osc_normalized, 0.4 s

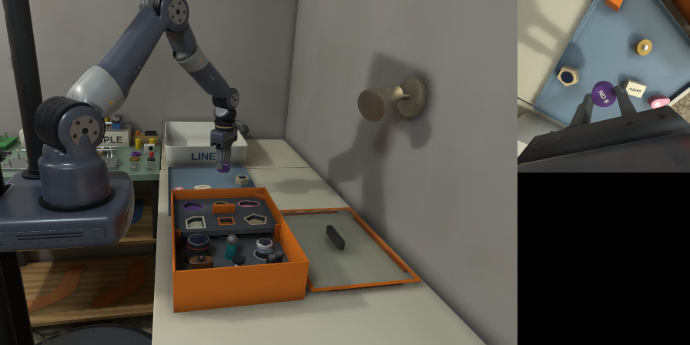R 450 326 95, 0 0 -100, -57 -82 0, 42. Base. Camera 269 -869 533, 23 90 -36, 97 -22 7

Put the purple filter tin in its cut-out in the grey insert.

[-0.238, -0.520, 0.140, 0.000, 0.000, 0.000, 0.43, 0.000, 0.000, 0.000]
